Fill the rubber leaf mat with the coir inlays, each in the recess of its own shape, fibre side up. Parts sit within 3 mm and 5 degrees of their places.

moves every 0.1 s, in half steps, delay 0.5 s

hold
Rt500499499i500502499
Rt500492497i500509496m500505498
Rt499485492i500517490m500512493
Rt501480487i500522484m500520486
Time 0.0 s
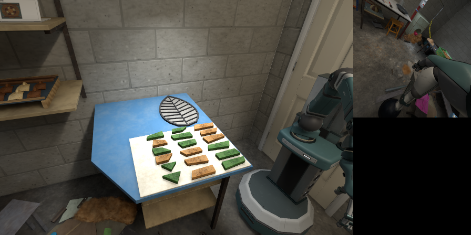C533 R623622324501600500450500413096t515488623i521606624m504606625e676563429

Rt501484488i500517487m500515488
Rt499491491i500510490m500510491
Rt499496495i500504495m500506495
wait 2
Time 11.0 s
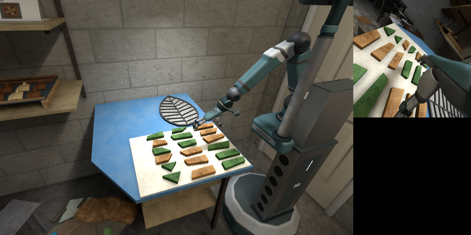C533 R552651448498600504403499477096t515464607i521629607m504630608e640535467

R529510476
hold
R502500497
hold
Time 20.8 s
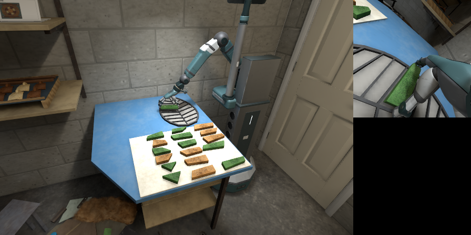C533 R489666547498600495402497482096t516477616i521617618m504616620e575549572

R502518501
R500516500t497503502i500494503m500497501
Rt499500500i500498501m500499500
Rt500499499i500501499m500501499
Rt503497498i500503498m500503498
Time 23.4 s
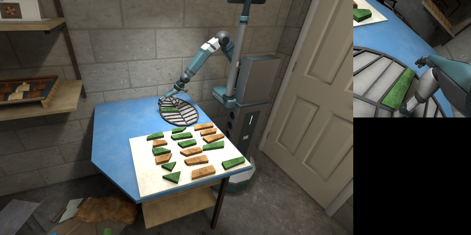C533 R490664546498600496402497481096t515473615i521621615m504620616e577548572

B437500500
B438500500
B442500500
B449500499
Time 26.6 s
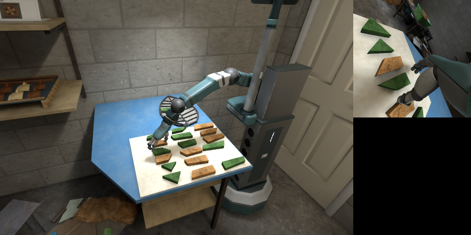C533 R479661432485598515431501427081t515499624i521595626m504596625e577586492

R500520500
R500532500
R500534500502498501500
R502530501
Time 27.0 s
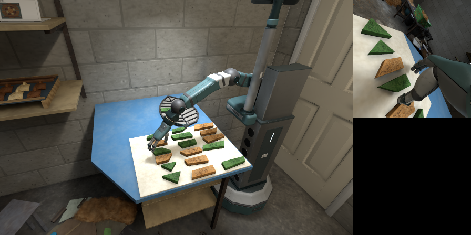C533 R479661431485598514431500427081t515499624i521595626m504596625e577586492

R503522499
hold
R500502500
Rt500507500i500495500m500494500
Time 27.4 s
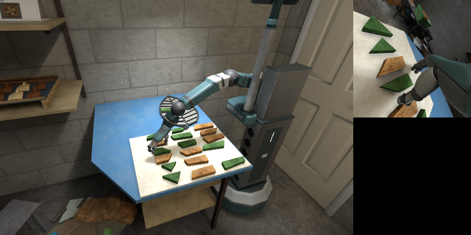C533 R479666431485598514431500427081t515499624i521595626m504596625e577588491

Rt500513500i500489500m500488500
Rt500513500i500489500m500488500
Rt500512500i500489500m500488500
Rt500501500i499500500m500501500
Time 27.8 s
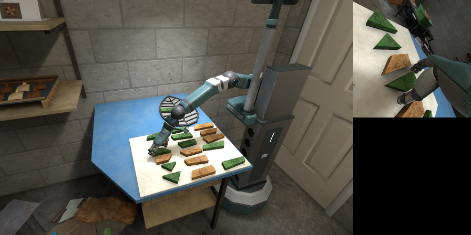C533 R480670431484598514432500427081t515499624i521595626m504596625e576589491

Rt500504500i500498500m500502500
Rt501508500i500495500m500501500
Rt501509500i500493500
Rt501510499i500491499m500497499
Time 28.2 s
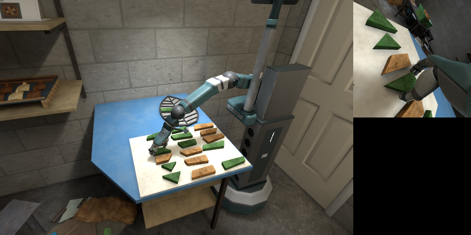C533 R479670431484598514432500427061t515509624i521586626m504584625e576590491

Rm500497499
Rt500510499i499490499m500497499
Ri499491500
Rt500511499m500496500
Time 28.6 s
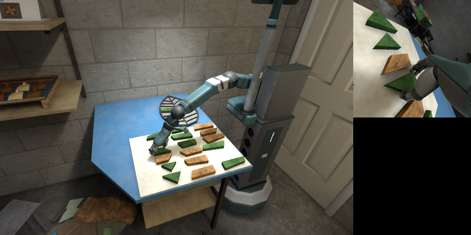C533 R479670431484598514432500427059t515511624i521586626m504584626e576590491

R500496500
R500480500
R502460501499502497500
R511450505495514487500
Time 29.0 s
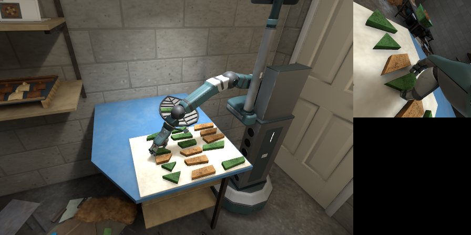C533 R479670431484598514432500427057t515512624i522584625m504583625e576590491

R522452510490528476500
R531458514487544466500
R539468517486554461500
R541472519487560459500
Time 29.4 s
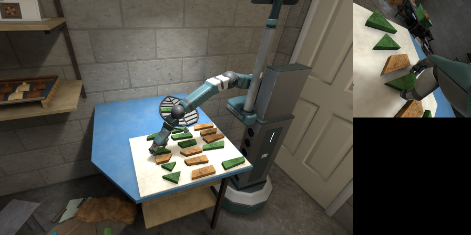C533 R479668431484598514432500427056t515512624i521584625m504582625e577589491

R542476520490562459500
R540478520493564461500
R537482521495564462500
R534484524498566464500
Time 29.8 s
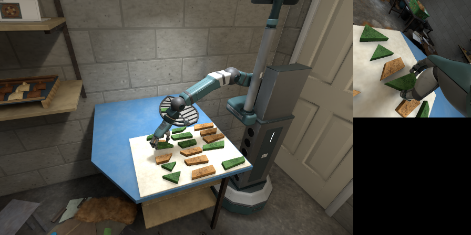C533 R485658433506600508417509445056t515512624i521584625m504582625e578582493

R533486526501566467500
R532490524503566468500
R529494525506568470500
R528498527509568472500
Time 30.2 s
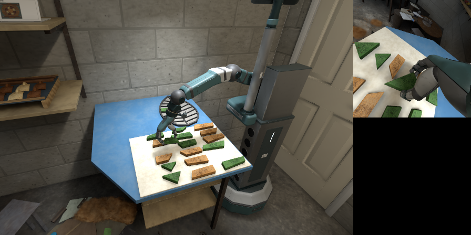C533 R495653437534594491407532484056t515512624i521584625m504582625e579579494

R528500529512568472500
R528504529515568474500
R525506530519568477500
R527510531522568479500t499510499m501496499
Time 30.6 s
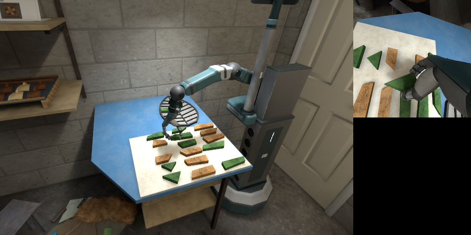C533 R502650441546584471420553527056t515512624i521584625m504582625e579578495

R526512533525568478500
R527514535528566481500
R527514535531566483500
R528516537535566485500
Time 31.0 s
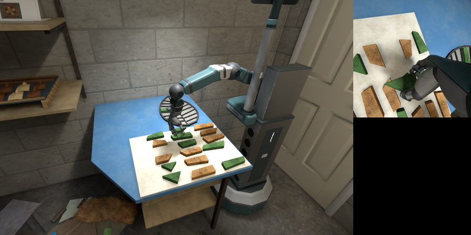C533 R508650446543579456454561565056t515512624i521584625m504582625e578579496

R527518538536564486500
R529518539538562487500
R529516539542560488500
R530516538543556491500
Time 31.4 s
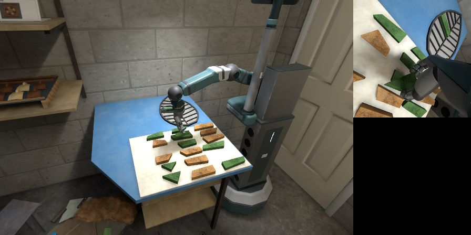C533 R513653454531582452501550587056t515512624i521583625m504582625e577581496

R527516535540548491500
R521512526531534494500
R513506516522522496500
R509502508511512498500
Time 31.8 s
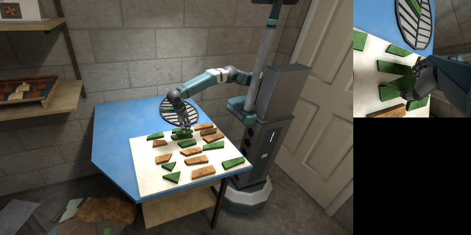C533 R518657462519591464546524586056t515512624i521583625m504582625e575585496

R505502503506506499500
hold
hold
hold
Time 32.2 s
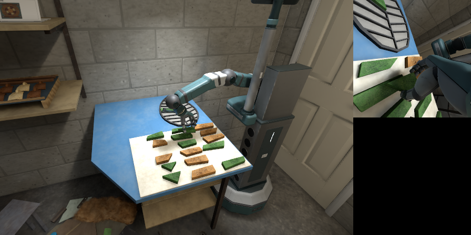C533 R522660470515597483571501571056t515512624i521583625m504582625e574589496

hold
B504500500
B514500500
B529500500
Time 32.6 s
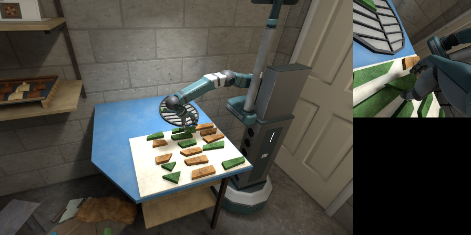C533 R523660471516598486574498567056t515512624i521583625m504582625e574589496

B543500500
B553500500
B559500500
B560500500
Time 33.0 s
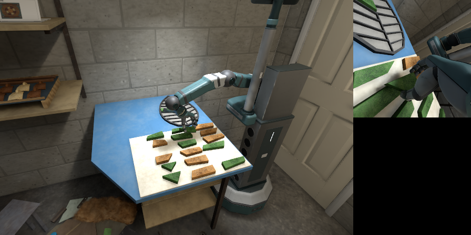C533 R523660471516598486574498568056t515512624i521583625m504582625e574589496

B557500500
B550500500
B538500500
B523500500
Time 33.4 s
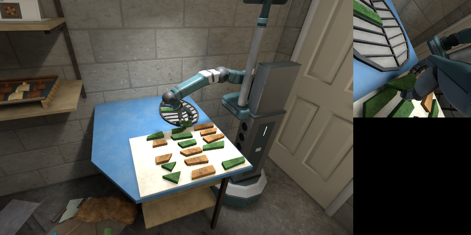C533 R516660492516598486574498568056t515512624i521583625m504582625e566589518

hold
hold
hold
hold
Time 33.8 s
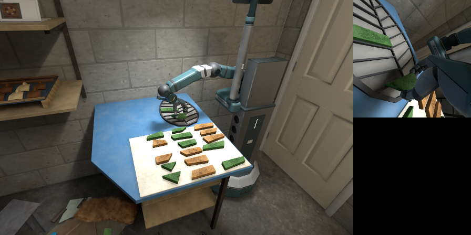C533 R509660513516598486574498568056t515512624i521583625m504582625e560589538

hold
hold
R506500487502498501500
R510502475502498504500
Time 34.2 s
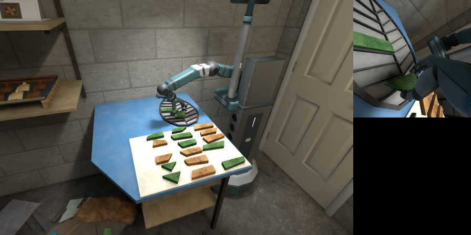C533 R509660514516598486574498568056t515512624i521583625m504582625e559589540

R515506464502496504500
R516512463502496504500
R512518472
R506520487
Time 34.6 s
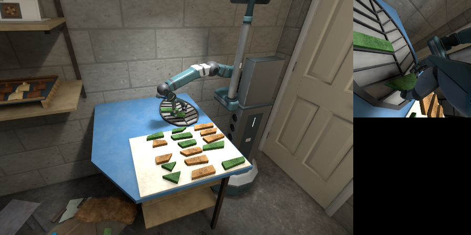C533 R509660513516598486573498568056t515512624i521583625m504582625e559589539

R502512497500500500500t501511500i498492500m502496500
R502504501
hold
hold
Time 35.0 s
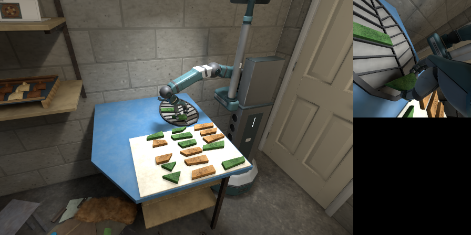C533 R512663506513598488572499569056t515512624i521583625m504582625e561591535

R499500502
hold
hold
hold
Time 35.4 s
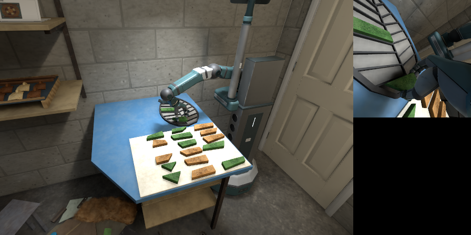C533 R512664506513598489572498570056t515512625i521583626m505582626e561591534

R499506497
R498514496
R498518496500498500500
R499520497
R500518500
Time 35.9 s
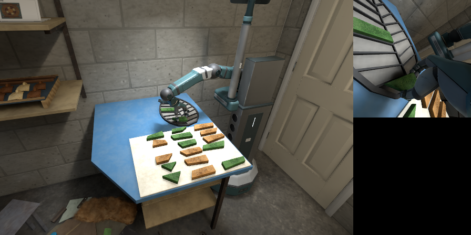C533 R512664506513598489572498569056t515512625i521583626m505582626e561591535

R500516500t500508499i499494499m501497499
Rt500503500i500498500m500499500
Rt500499500i500501500m500501500
R502502501500500500500t500497500i500503500m500503500
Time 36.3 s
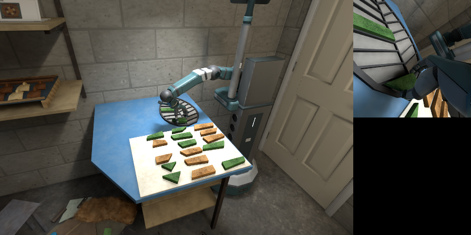C533 R512668505513598489571498570056t515512625i521583626m505582626e561594534

Rt500496500i499504500m500504500
hold
Rt500497500i500504500
Ri500504500
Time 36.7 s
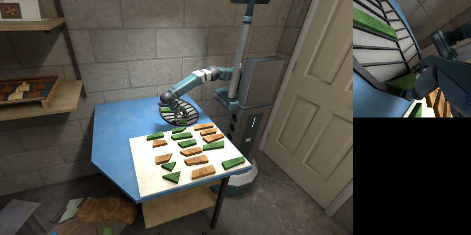C533 R512670505513598488571499570058t515511625i521584626m504583626e560595534

R500500500i500504500
R499490502i500504500
R499480502
R501468503i500499500m500501500
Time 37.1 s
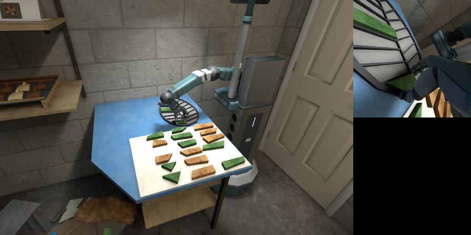C533 R512670505513598488571499570063t515507625i521585626m504587626e561595534

R499464502
R500470500i500498500
R500478500
R502488501
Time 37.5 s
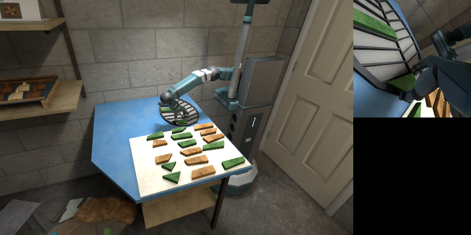C533 R512668505513598488571499570067t515506625i521590626m504587626e561595534

hold
R500500500
hold
hold
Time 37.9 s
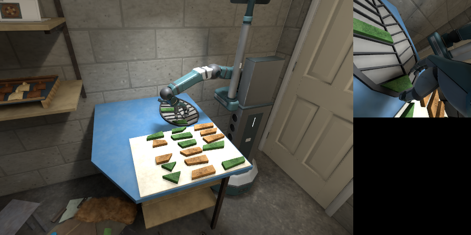C533 R512662505513598488571499570066t515506625i521588626m504588626e561591534

hold
B497500500
B491500500
B484500500
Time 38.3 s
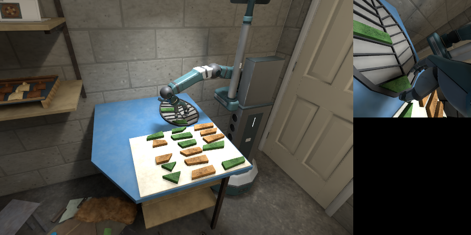C533 R512661505513598488571499570066t515506625i521588626m504588626e561591534

B477500500
B471500500
B465500500
B459500500
B453500500
